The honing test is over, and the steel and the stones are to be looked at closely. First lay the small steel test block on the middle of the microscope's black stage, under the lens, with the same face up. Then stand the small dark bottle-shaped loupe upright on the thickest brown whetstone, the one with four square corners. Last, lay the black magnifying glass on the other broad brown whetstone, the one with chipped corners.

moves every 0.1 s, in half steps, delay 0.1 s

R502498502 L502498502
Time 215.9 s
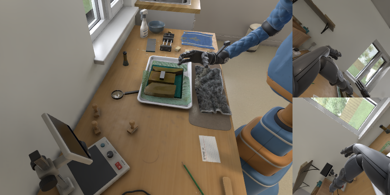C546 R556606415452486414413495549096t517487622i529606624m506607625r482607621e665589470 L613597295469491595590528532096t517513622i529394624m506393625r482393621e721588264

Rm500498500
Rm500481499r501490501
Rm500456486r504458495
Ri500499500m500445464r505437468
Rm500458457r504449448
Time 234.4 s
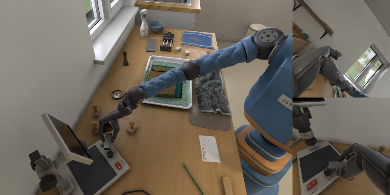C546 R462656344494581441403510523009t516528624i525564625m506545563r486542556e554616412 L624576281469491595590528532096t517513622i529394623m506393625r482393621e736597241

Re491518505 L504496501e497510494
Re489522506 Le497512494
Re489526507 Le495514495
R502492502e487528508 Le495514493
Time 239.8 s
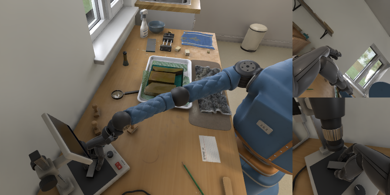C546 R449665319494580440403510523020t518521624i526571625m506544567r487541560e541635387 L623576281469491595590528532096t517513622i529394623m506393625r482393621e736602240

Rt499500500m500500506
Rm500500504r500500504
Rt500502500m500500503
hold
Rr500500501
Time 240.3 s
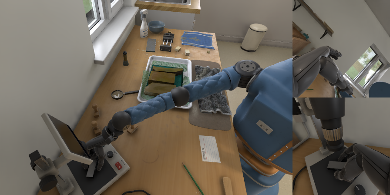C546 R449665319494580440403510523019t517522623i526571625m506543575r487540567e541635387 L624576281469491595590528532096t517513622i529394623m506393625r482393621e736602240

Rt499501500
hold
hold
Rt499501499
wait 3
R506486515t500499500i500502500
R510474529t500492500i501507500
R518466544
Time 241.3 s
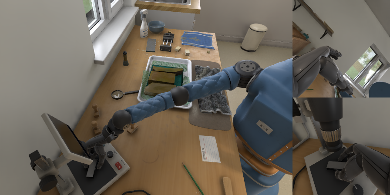C546 R450663321494580440403510523020t516522623i526572625m506543575r487540567e540635389 L623577281469491595590528532096t517513622i529394623m506393625r482393621e736602240

R527468555t500494501
R537468570500498500500
R545470579502498500500
R542468589506496501500
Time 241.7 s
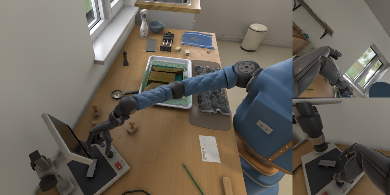C546 R457656336494580441403509523030t516514624i526578625m506543575r487540567e540641409 L624576281469491595590528532096t517513622i529394623m506393625r482393621e736602240

R534466594512494500500
R525464598516494500500e508480576
R519462598518492502500
R513460599521490503500
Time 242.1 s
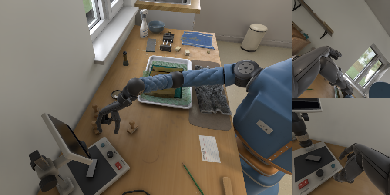C546 R462650354495586449402506520030t516514624i526578625m506543575r487540567e541640423 L623576281469491595590528532096t517513622i529394623m506393625r482393621e736602240

R509460600525490503500
R507460598525490503500
R507460598525490503500
R507462598525490503500
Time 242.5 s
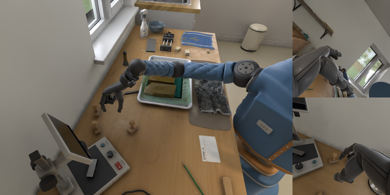C546 R464642376495593464401500513030t516514624i526578625m506543575r487540567e543634436 L623576281469491595590528532096t517513622i529394624m506393625r482393621e736602240

R509462598523492505500
R509466600523492505500
R509470602525492503500
R507474602523492503500
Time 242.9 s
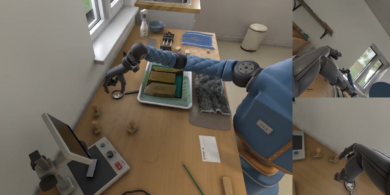C546 R465634402494598483400494505030t516514624i526578625m506543575r487540567e549626449 L623576281469491595590528532096t517513622i529394623m506393625r482393621e736602240

R507476600521490503500
R507480602523492503500
R509482602521492503500
R509488604521492503500
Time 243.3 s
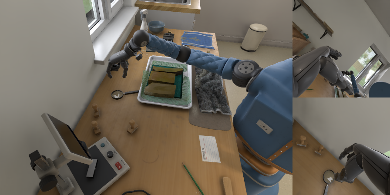C546 R466630425491600499400491497030t516514624i526578625m506543575r487540567e555621459 L623576281469491595590528532096t517513622i529394623m506393625r482393621e736602240

R509490604521492503500
R509494604519494504500
R509496604519494504500
R509500604518494502500
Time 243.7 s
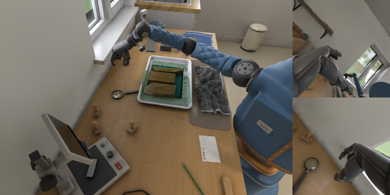C546 R467629448488598513401490490030t516514624i526578625m506543575r487540567e565614469 L623576281469491595590528532096t517513622i529394623m506393625r482393621e736602240

R509502604516494502500
R509502602517494504500e533476522
R511502599517494504500e526484517
R508504594514494502500
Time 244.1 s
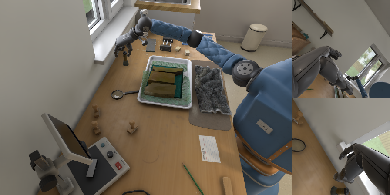C546 R468630468486596524402489485030t516514624i526578625m506543575r487540567e571608473 L624576281469491595590528532096t517513622i529394623m506393625r482393621e736602240

R507506586514494502500
R508510574512496502500
R509514565508498503500
R507520554506498501500
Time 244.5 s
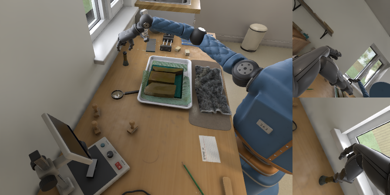C546 R469633489483593533403489480030t516514624i526578625m506543575r487540567e575606476 L623576281469491595590528532096t517513622i529394623m506393625r482393621e735602240

R506522544
R504520530
R505516520
R503508510
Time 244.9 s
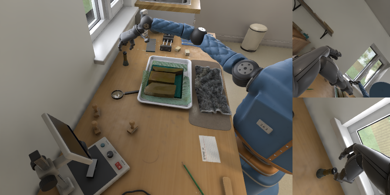C546 R469638496483593534403490479030t516514624i526578625m506543575r487540567e576606476 L623576281469491595590528532096t517513622i529394623m506393625r482393621e735602240

hold
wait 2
R504498499
hold
R502498500 L504500499
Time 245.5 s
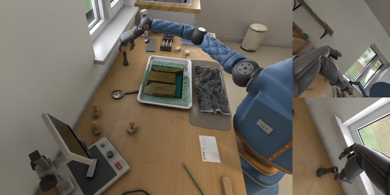C546 R469639497483592534403490480030t516514624i526578625m506543575r487540567e576606476 L623576281469491595590528532096t517513622i529394623m506393625r482393621e735602240

Re498496500 Le498500496
L504500499
Re500482502 Le499496496
R502500498502498500500e500478502 L504502498e499494496
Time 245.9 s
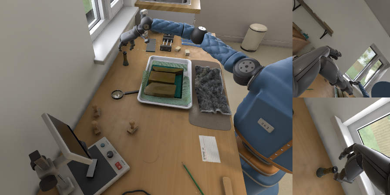C546 R469639497483592534403489480030t516514624i526578625m506543575r487540567e576605476 L623577282469491595590528532096t517513622i529394623m506393625r482393621e735602239

Re501474504 Le499494496
R502500498500500500500e498476502 Le498500496
R502498500e498472502 Le498504496
Re498472500 Le500510500
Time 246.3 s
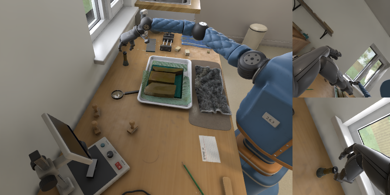C546 R469639497483592534403489479030t516514624i526578625m506543575r487540567e577597477 L623577281469491595590528532096t517513622i529394623m506393625r482393621e735601238

Re498476500 Le500508502
Re498476500 Le501502504
Re498476498 L506498501e501496504
R504496499e496480499 Le501494504
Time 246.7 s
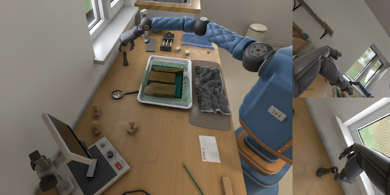C546 R469639496483592534403489479030t516514624i526578625m506543575r487540567e577593478 L623577281469491595590528532096t517513622i529394623m506393625r482393621e735602239

Re496486499 L504498499e501494504
R502492500
Re498492498 Le500496502
hold
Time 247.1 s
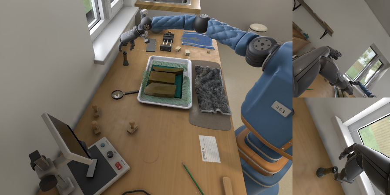C546 R469639497483592534403490479030t516514624i526578625m506543575r487540567e577589478 L623577282469491595591528532096t517513622i529394623m506393625r482393621e736601240

hold
hold
hold
hold
R499502510500498500500
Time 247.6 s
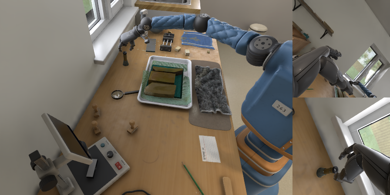C546 R469639496483592534403490479030t516514624i526578625m506543575r487540567e577589478 L623577281469491595591528532096t517513622i529394623m506393625r482393621e736600240

R496512519500496500500
R495520521500494500500
R494524519500494502500
R496524515500496502500
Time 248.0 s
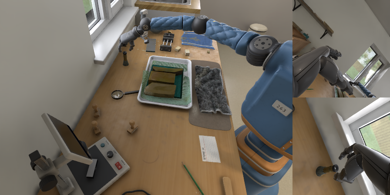C546 R468642500482592534403490476030t516514624i526578625m506543575r487540567e574591476 L623577281469491595590528532096t517513622i529394623m506393625r482393621e736600240

R498524512500496500500
R501522506
R502518502
R502514500
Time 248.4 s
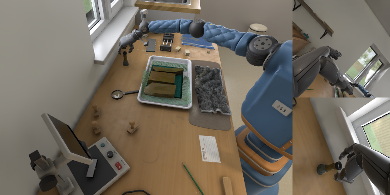C546 R467648502481592533404489474030t516514624i526578625m506543575r487540567e571594473 L623577281469491595590528532096t517513622i529394623m506393625r482393621e736600240

R502510500
hold
R504498501
hold
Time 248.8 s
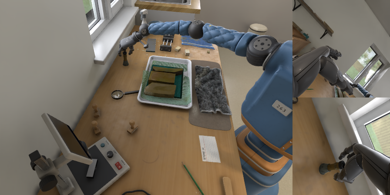C546 R467651502481592533404489474030t516514624i526578625m506543575r487540567e570595472 L623577282469491595591528532096t517513622i529394623m506393625r482393621e736600240

hold
hold
hold
R502494498
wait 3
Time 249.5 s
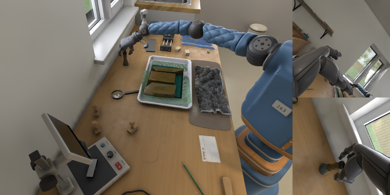C546 R467651502481592533404489474030t516514624i526578625m506543575r487540567e570595472 L623577281469491595590528532096t517513622i529394623m506393625r482393621e736600240

Rt501507500i500495500
hold
Rt500507500i499495500
Rt500505500i500495500
Rt500505500i500495500
